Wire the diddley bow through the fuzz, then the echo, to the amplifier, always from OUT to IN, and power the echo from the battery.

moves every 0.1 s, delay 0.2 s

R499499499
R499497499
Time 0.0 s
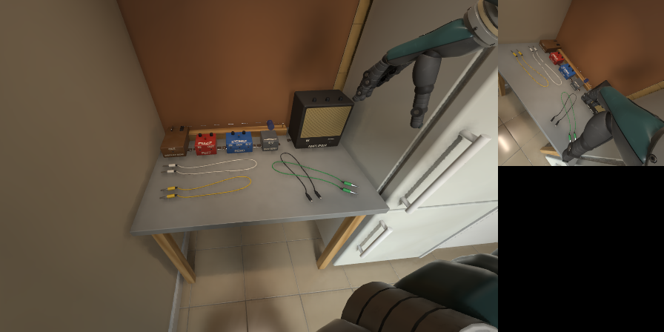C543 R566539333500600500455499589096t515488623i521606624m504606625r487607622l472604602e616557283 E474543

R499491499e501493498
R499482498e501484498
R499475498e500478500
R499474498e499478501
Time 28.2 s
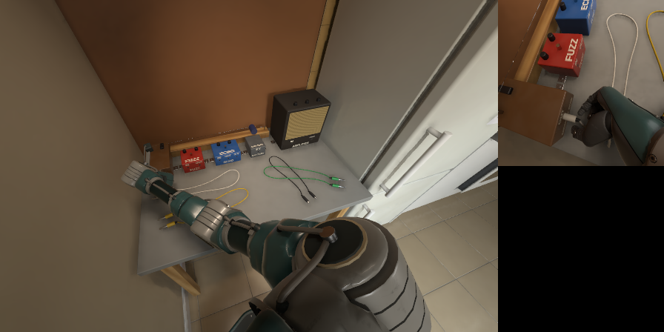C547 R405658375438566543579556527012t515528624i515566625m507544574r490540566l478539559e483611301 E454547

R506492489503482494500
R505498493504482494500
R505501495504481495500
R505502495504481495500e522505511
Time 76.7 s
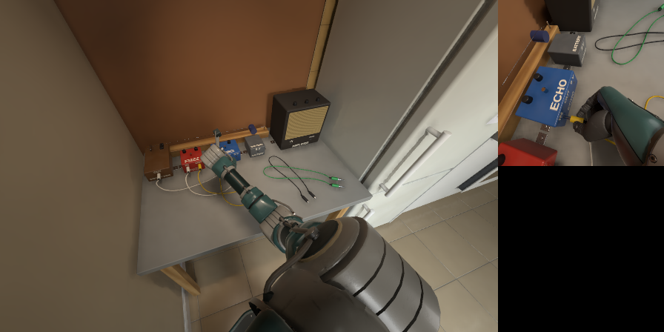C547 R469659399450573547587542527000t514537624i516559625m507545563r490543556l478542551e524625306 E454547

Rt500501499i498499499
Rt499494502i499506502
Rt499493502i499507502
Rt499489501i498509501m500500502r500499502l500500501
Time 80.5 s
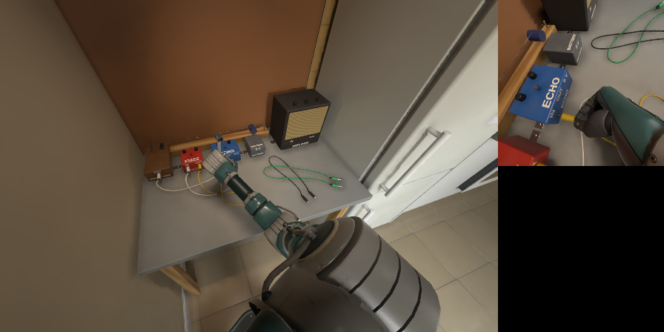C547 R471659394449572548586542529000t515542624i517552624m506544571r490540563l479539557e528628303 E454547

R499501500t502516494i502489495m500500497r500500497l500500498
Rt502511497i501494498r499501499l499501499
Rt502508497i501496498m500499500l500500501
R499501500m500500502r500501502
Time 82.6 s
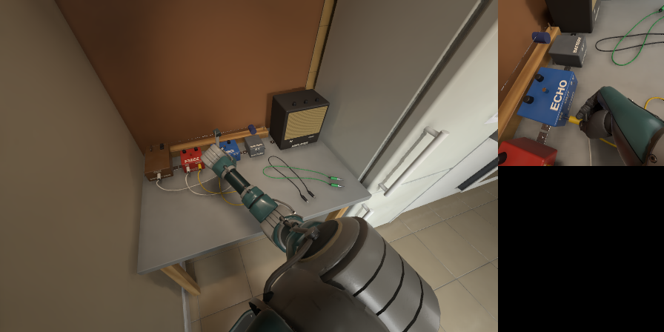C547 R469658400449572547586542528000t504544622i516556625m506543570r490541562l479540556e524625308 E454547

R493505509t513505500i501493498m500500501
R494506507t512501502i500497499r500500501l500500501
R496506504t510492503i499504500m500500502r500500502l500500502
R498507501t510486503i499508500m500500502l500499503
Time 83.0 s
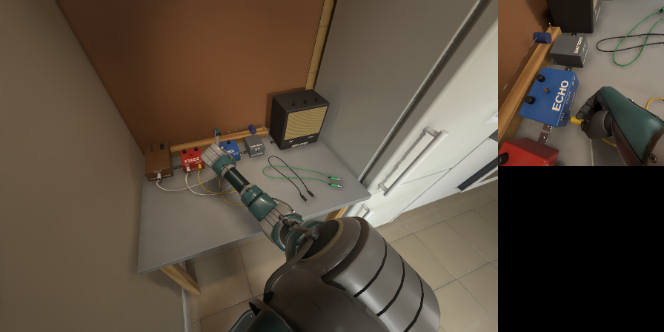C547 R469658401449572547586542528000t500545621i516556625m507543570r490541562l479540556e524625309 E454547

R499507499t511485503i499509500m500500502r499500502
R498505499t513484503m500500502
Rt511493501r500500502
Rt505498501r500499501
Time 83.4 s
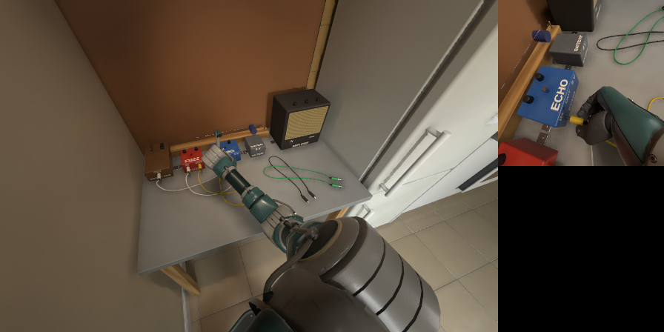C547 R470659399449572547586542529007t509531624i515564625m507543573r490541565l478539559e525625306 E454547

Rt501502500
hold
hold
R502500493
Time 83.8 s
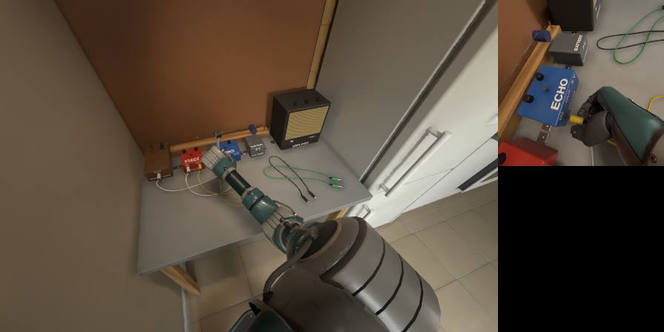C547 R469659399449572548586542529011t516528624i515565625m507543574r490540566l478539559e526625306 E454547

R504501488t500502500i500499500
R504501487t500504500i500497500
R503500491
R502500495t499504500i500497500
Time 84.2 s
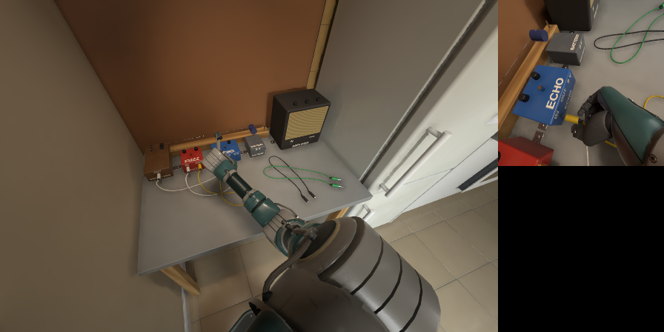C547 R471660396449572548586542529009t516530624i515564625m507543574r490540566l478539559e527627304 E454547

Rt499503500i500497500
Rt499503500i500497500
Rt500504500i500496500
Ri500496500
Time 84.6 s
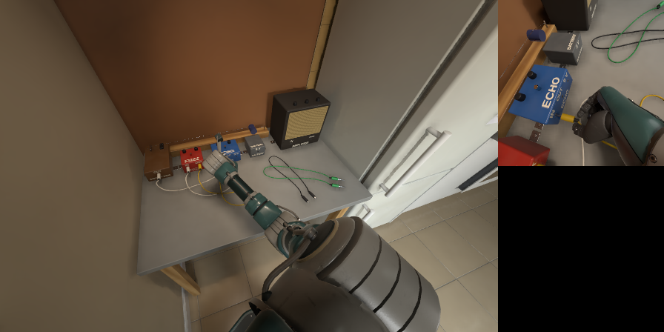C547 R471660394449572548586542529003t515534624i516561625m507543574r490540566l478539559e528628303 E454547

R500499500t500504500i500496500
Rt500505500i500496500
R499499501i500501500
R498499502t501506500i500501500
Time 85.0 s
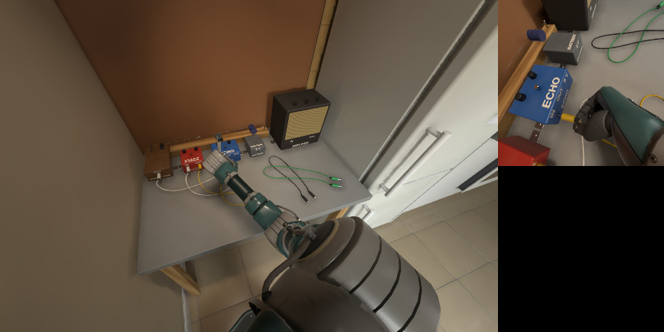C547 R471660395449572548586542529000t514536625i516557626m507543574r490540566l478539559e528627303 E454547

R497499503t501508500
R497499504t501508497i501492498
R497498505t502509496i501490497m500500498r500501498l501500499
R497498507t503509496i502489497l501501498
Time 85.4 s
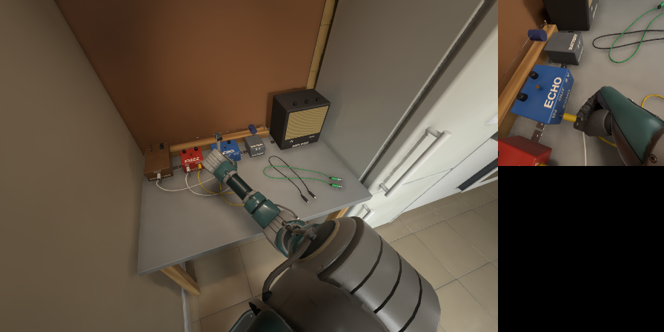C547 R470660396449572548586542529000t513540626i516559626m507543574r490540566l478539559e527627304 E454547

R496498507m500500498r500501498
R496498507m500500498r500500498
R495499509
R495498510
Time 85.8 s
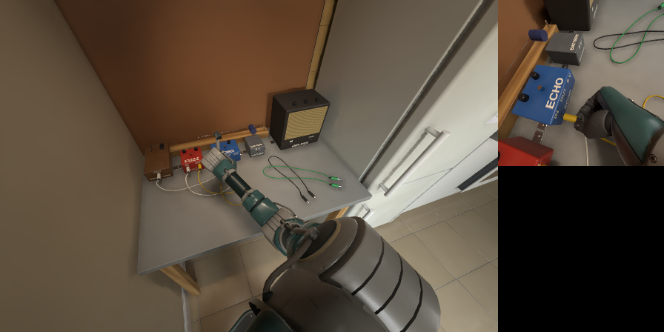C547 R470660397450572547586542528000t513539625i516558626m507543572r490541564l479540557e526626305 E454547

R494497511
hold
hold
R497498503
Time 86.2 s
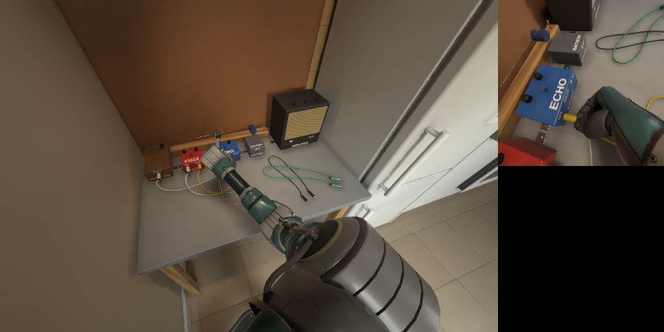C547 R469660399450572547586542528000t513540625i516558626m507544571r490541563l479540557e524625306 E454547

hold
hold
R496498505
R496498507
R496498507
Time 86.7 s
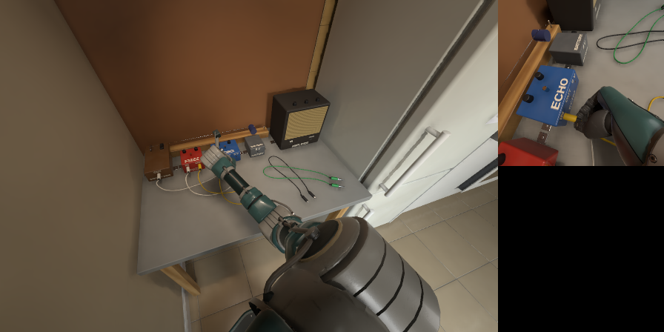C547 R469660400450572547586542528000t513540625i516558626m507544571r490541563l479540557e524625307 E454547

Rl500500499
R497499505t503505498i501494498m500500501r500500501l500499500
R498499503t502496499i500501499m500500502r500500502l500500501
R500500500t502490500i499506500l500500502
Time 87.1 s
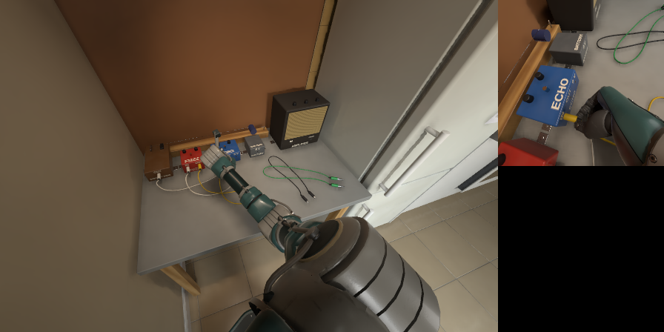C547 R468660400450572547586542528000t513540625i516558626m507544571r490541563l479540557e523625308 E454547

R502500497t502490500i499507500m500500502r500500502l500500502
Rt502491500i499506499m500500502e506500500
Rt501497500i500502500
hold
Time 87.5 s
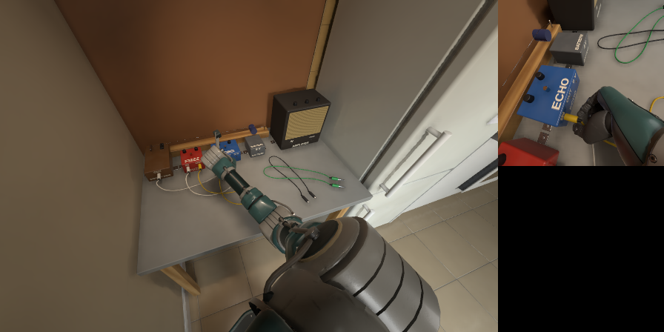C547 R469660399449572548586542529007t514531624i515563626m507544573r490540565l478539559e525625305 E454547

Rt500501500
hold
hold
R502491493
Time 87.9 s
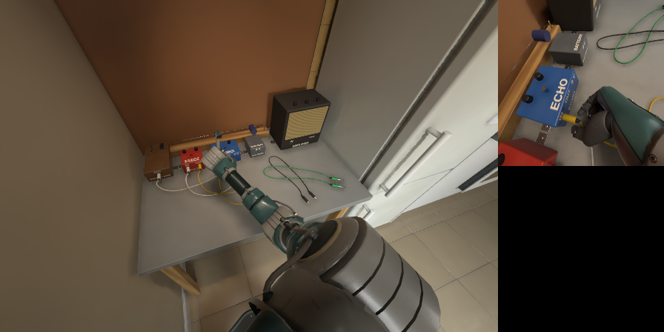C547 R470660399449572548586542529011t515528624i515565626m507544574r490540566l478539559e526625306 E454547

R504483486
R507477476
R510477469
R511480468
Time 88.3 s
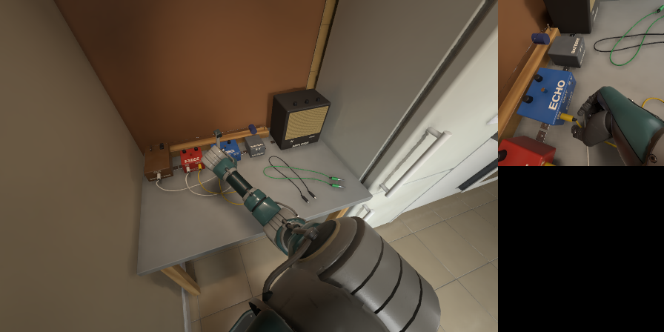C547 R471656395449572548586542529011t515529624i515565626m507544574r490540566l478539559e527626305 E454547

R509483471e514505490
R506488478
R504492486
R502496493
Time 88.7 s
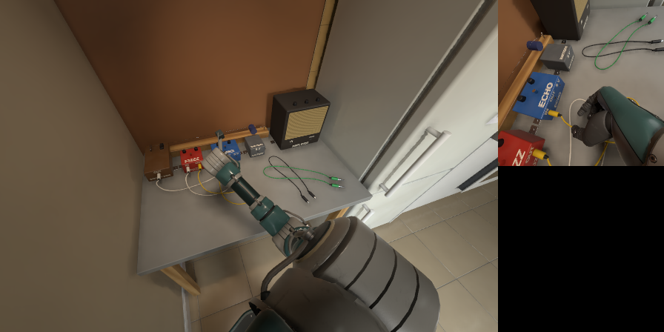C547 R475648383449571548586542529011t515529624i515565626m507544574r490540566l478539559e533629299 E454547

hold
hold
hold
B501499497
B506497488
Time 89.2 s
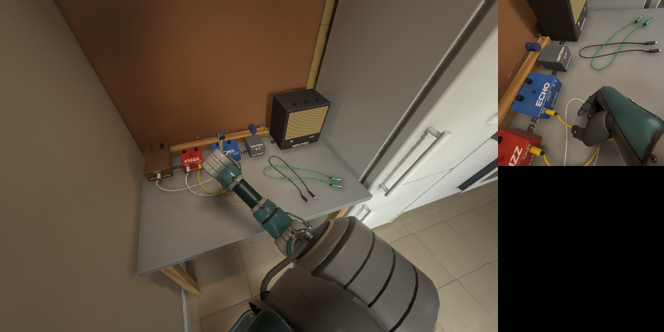C547 R476647381449572548586542529011t515529624i515565626m507544574r490540566l478539559e535630298 E454547

R500499499 B512493474
B518488459
B523484446
B528482436
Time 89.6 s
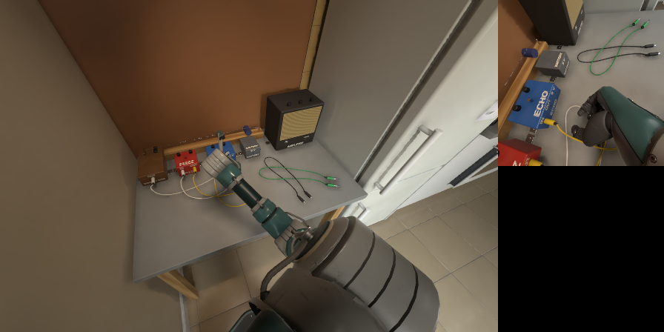C547 R476646382449572548586542529011t515529624i515565626m507544574r490540566l478539559e534630298 E454547

B531480429
B533478424
B533477422
B533477423
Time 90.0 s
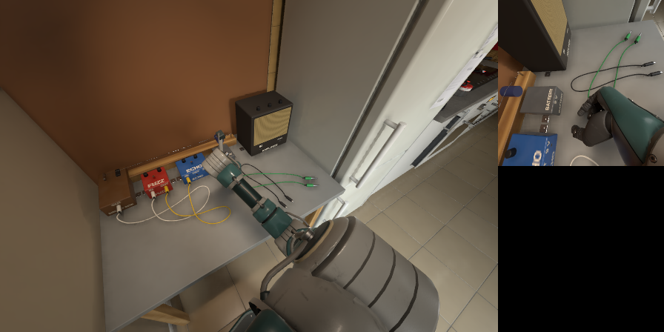C547 R476646381449572548586542529011t515529624i515565626m507544574r490540566l478539559e534630297 E454547

B531478427
B529480432
B525483441
R500499498500500500500 B521486452
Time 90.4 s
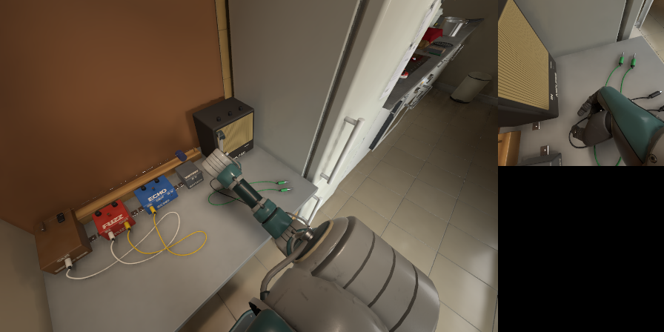C547 R476646381449572548586542529011t515529624i515565626m507544574r490540566l478539559e534630296 E454547

B515490465
B509494478
hold
hold
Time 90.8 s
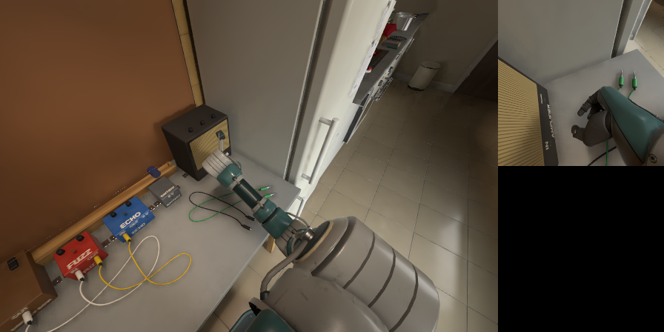C547 R476647380449572547586542529011t515529624i515565626m507544574r490540566l478539559e535630297 E454547

hold
hold
hold
hold
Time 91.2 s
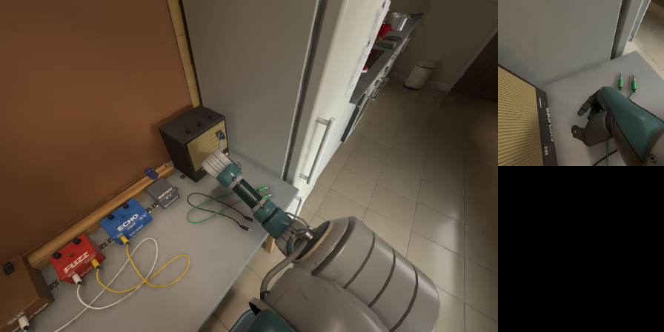C547 R476646381449572548586542529011t515529624i515565626m507544574r490540566l478539559e535630298 E454547

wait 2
E504501
E523506
E554514
E589523
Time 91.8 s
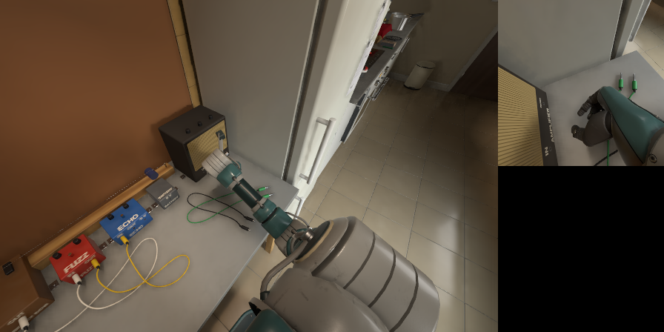C547 R476646381449572548586542528011t515529624i515565626m507544574r490540566l478539559e535630298 E454547

E616531
E628534
E621532
E597525
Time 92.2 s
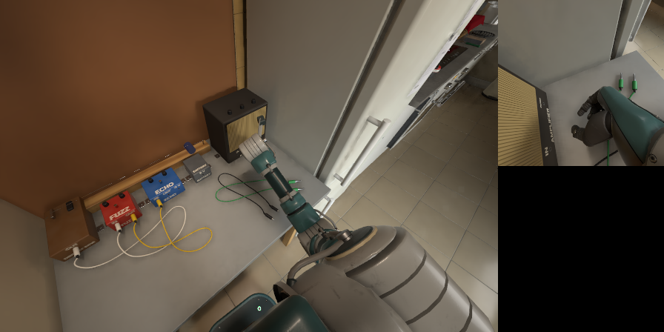C552 R521645384465572560591542502011t515529624i515565626m507544574r490540566l478539559e554628287 E471552

E561516
hold
hold
hold
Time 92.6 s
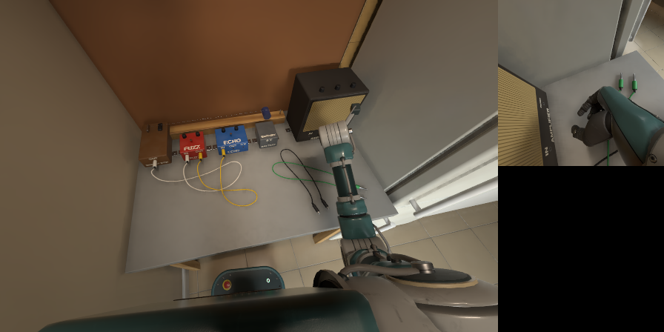C558 R585643363495572570583542463011t515529624i515565626m507544574r490540566l478539559e573626261 E496558

hold
hold
hold
R500500496500504499500t500499500i500501499
R501500491499508498500
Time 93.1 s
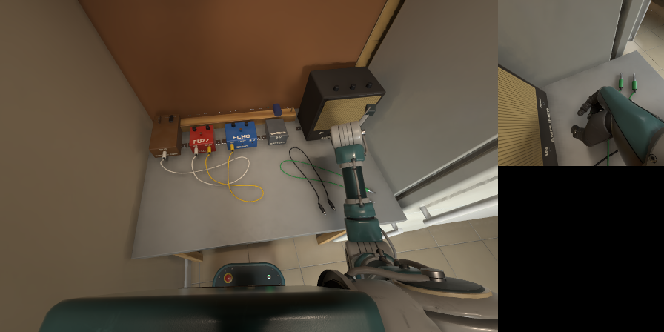C559 R591643359497572570581542460011t515529624i515565626m507544574r490540566l478539559e574626258 E499559

R502501487498513497500i500501500
R503502484497516496500t500499500
R504502483497518495500
R505502482496519495500e477505507
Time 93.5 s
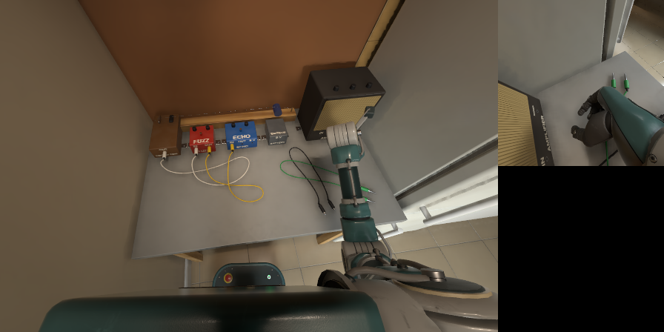C559 R592643356509573568576539448012t515528624i515566625m507544574r490540566l478539559e572627259 E499559

R505502483496519496500e467507509
R504503483496519496500e470504510
R504502483496519496500e482501511
R505502482495519496500e491498511
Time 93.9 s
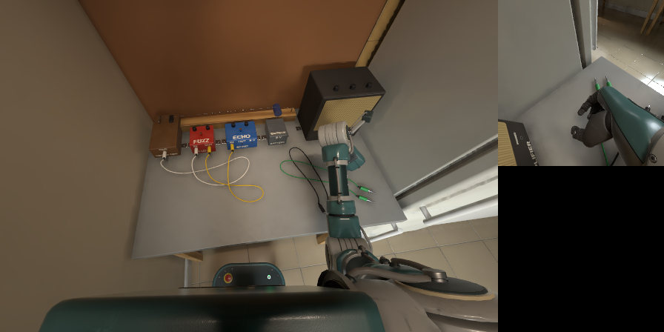C559 R595645348530575559562531428013t515527624i515566625m507544574r490540566l478539559e563629261 E499559

R506503483495519497500e491498512
R506502484495519497500e480497515
R506502484495519498500e469497517
R505502484495519498500e465495520
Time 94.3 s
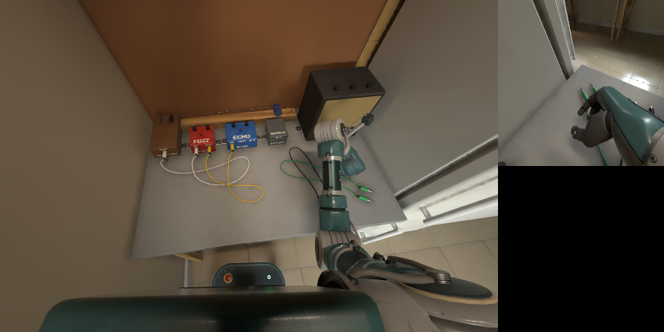C559 R599646341548577543541523412013t515527624i515566625m507544574r490540566l478539559e557629265 E499559

R505502483494519498500e469493521
R506502483494519499500e474490522
R507502483495519499500e479487523
R507503484495519499500e483485524
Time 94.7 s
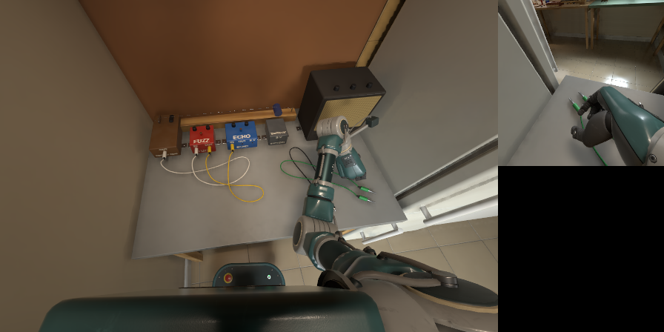C559 R602647333558578522516515402013t515527624i515566625m507544574r490540566l478539559e544627272 E499559

R506505486494519500500e489484526
R504507489494518500500e494482527
R502510494495516500500e500482525
R501511499496514500500e504482523
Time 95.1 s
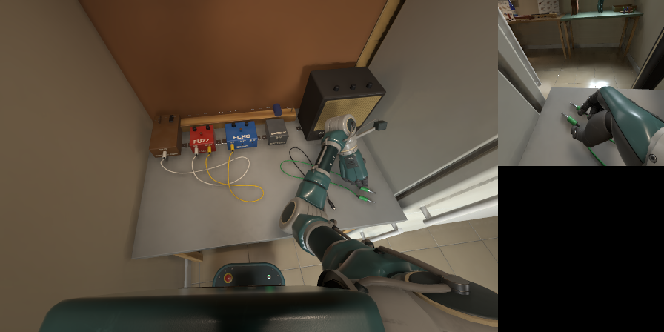C559 R605649326561579499489507401013t515527624i515566625m507544574r490540566l478539559e537621281 E499559

R500509500498510501500e506487518
R499506500499506501500e505491511
hold
hold
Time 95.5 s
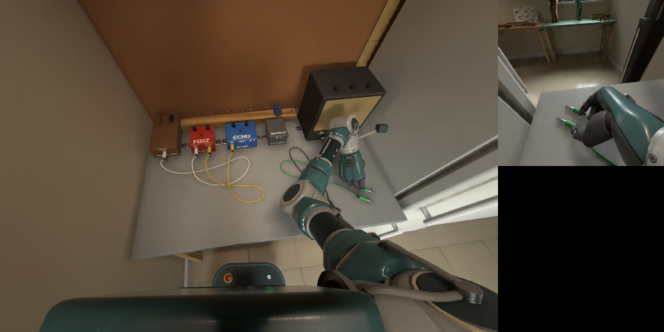C559 R605654325559579484472502404013t515527624i515566625m507544574r490540566l478539559e537615290 E499559

hold
R506506497500501500500
R512513496500502500500e519502500
R512516495500503500500e517501501
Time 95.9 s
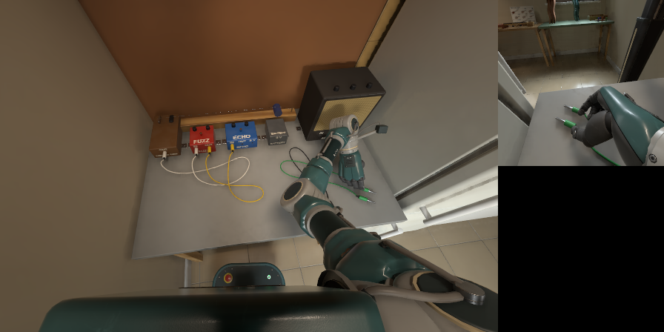C559 R605654325559579483471501404013t515527624i515566625m507544574r490540566l478539559e537614291 E499559

R507515496e510499502
R502512498e504497503
R500510499e502496503
hold
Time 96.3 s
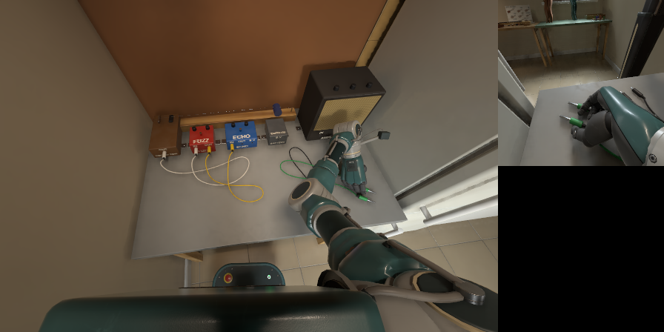C559 R609661324558579481468501405013t515527624i515566625m507544574r490540566l478539559e542614291 E499559

hold
R499501499
Rt500505500i500495500
hold
Ri500494500
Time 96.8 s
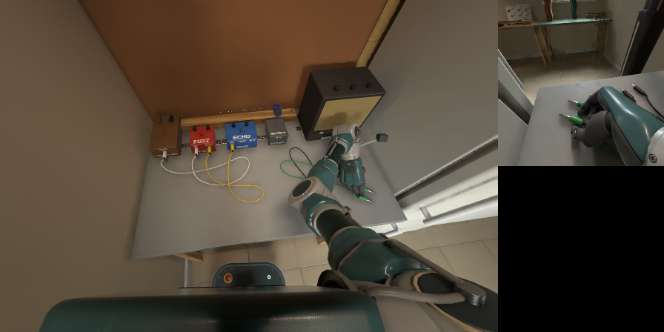C559 R610663324558579481468501405013t515527624i516566625m507544574r490540566l478539559e543614292 E499559

Rt500504500i500493499
Ri500493499
Rt499504500i500494500
Rt499502499i500497499
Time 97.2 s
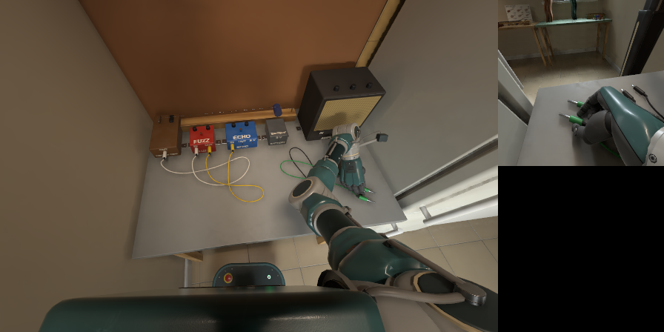C559 R610663324558579481468501405005t515532624i516562626m507544574r490540566l478539559e543614292 E499559

Rt501508497i502491496m500500498r500500499l501500499
Rt502515494i503484493m500500497r500500497l501500497
Rt502518494i503483493m500500497
Rt501517494m500500497r500500497l501500497
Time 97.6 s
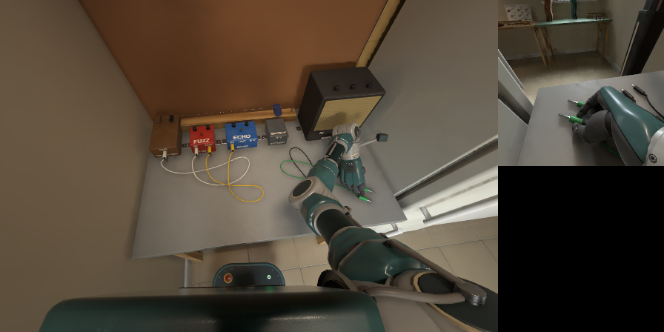C559 R610663324558579481468501405002t515534624i516558625m507544574r490540565l479539559e543614292 E499559

Rm500500497r500500497
Rm500500497l500500498
Rm500500497r500500497l500500498
hold
R499497498m500500497r500501497l500501498
R499492498
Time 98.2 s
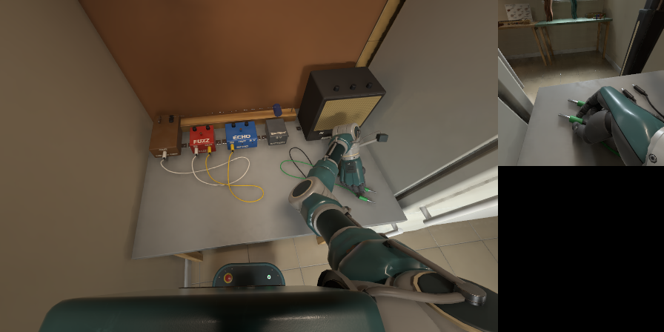C559 R610663324558579482468501405001t516535624i516557625m507544568r490540560l479539554e543614292 E499559

R499487499500499499500t501514495i502487495m500500497l500501498e502504496
R499483499501496499500t501508498i501492498m500500497r500501499e502508491
R498480498502492500500t501506498i501494498m500501498l500501499e497511487
R495475498502488500500r499501499e490513483
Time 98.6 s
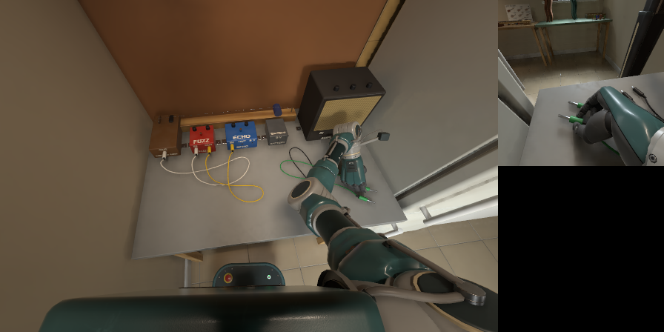C559 R610660324559579482469501405001t515535624i516557625m507544565r490541557l478540552e542614291 E499559

R489477498503484499500t501507498i501492497r499501499e487516478
R483483500504482499500t501510497i501491497e488518471
R477491501504480499500t502512496i502489496e491519468
R475495502504480499500t502507498i501494498e495518467
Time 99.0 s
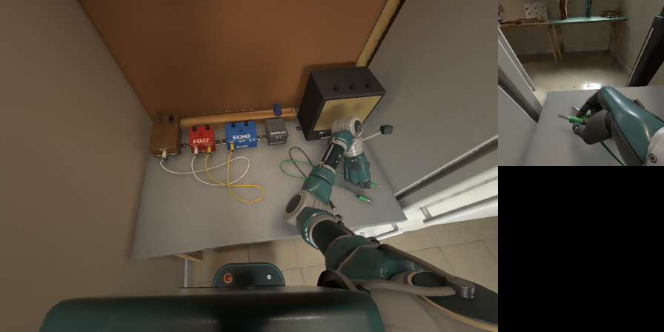C559 R608651324561579494484505401003t515534624i516558625m507545563r490542556l478541551e539620284 E499559

R474497502504480500500t502508498i501493498r500501500e499516467
R474497502504481501500t501506498e503514468
R474497501504481501500i501493498e507512469
R474497501504480501500e511511470
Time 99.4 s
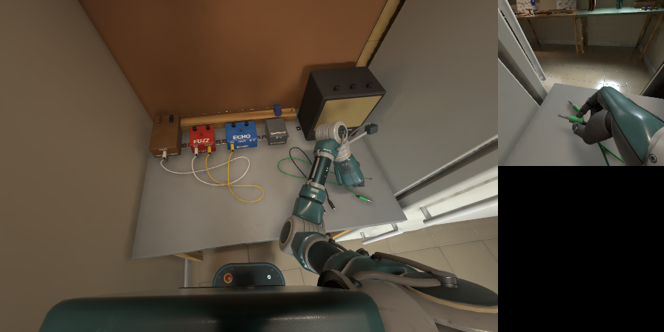C559 R598649326560579516513511401002t516534624i516558625m507545563r490543556l478541551e536628270 E499559

R475497502504480501500t501508498i501492497e514509471
R475497502504480502500t501510498i501491497e510507475
R475496502504481502500t502512497i502489496e503505477
R474497502503480502500t501507498i501494498
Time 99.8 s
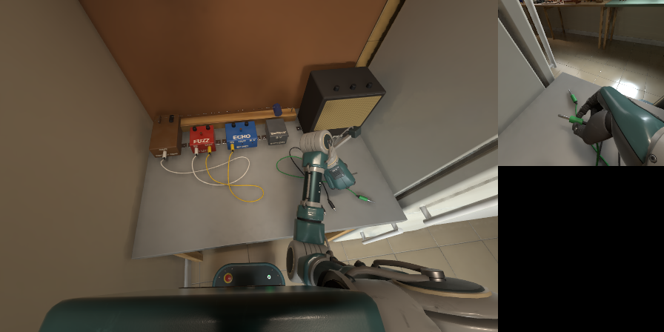C559 R588647328551578537540517410003t516534624i516558625m507545563r490543556l478541551e540632257 E499559

R475497503503480502500
R476496503503480503500e505503480
R476496503503481503500e512502482
R476497503503481503500e512501483
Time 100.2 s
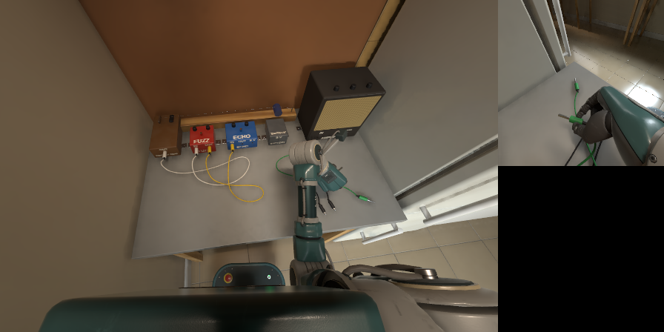C559 R577646330536577553563522425002t516534624i516558625m507545563r490543556l478541551e541634247 E499559

R476497503503480504500
R476496503502480504500
R475497504502480504500
R471498505502480504500
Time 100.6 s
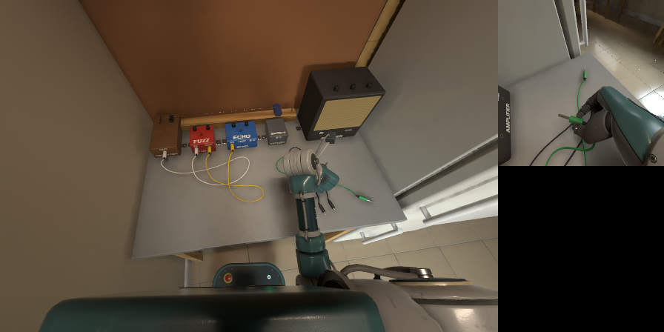C559 R566645332516576563580528446002t516534624i516558625m507545563r490543556l478541551e545635240 E499559

R464500506502482503500e502500494
R454502508501486503500e494500500
R447505510501489502500e485500505
R443507511501492502500e481500509
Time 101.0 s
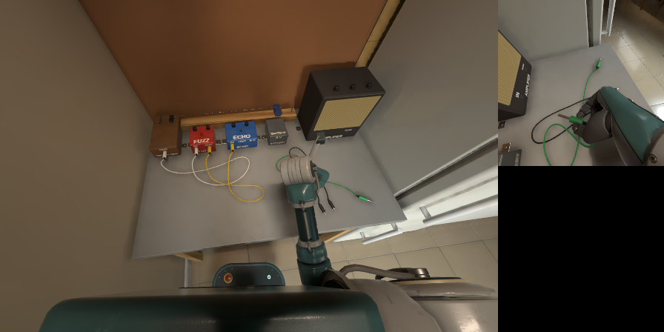C559 R553644335494575566590533471002t516534624i516558625m507545563r490543556l478541551e546635236 E499559

R444508510501493502500e491500515
R444507510500494502500e499499522
R445508510500494501500t501508498i501492498e500498525
R445508510500494501500t501510497i501490497e497496528
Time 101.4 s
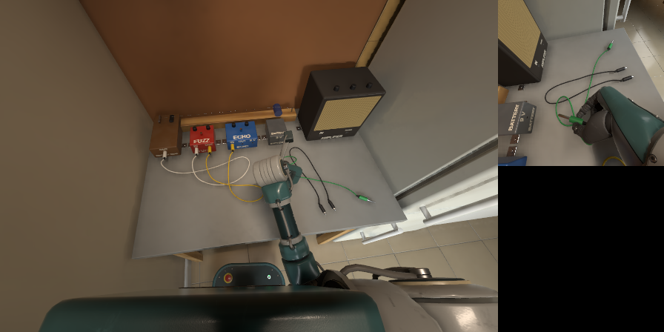C559 R531647339483574565592536483002t516534624i516558625m507545563r490543556l478541551e540635240 E499559

R448509512500492502500t502511497i502488496e495496526
R454509516500489503500t502513496i502487495e500495528
R467510519500487503500t502515495i503485494e505495524
R484510521500486503500t502517494i503484493e510496518
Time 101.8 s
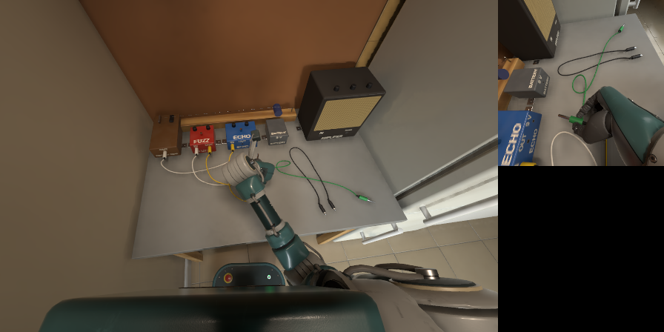C559 R508651343476573563592538491002t516535624i516558625m507545563r490543556l478541551e539634251 E499559

R495509518500488503500e511498510
R499505513500491502500t502518494i502484494
R500502507500494501500t502515495i502487495
Rt502509497i501492498r500500499
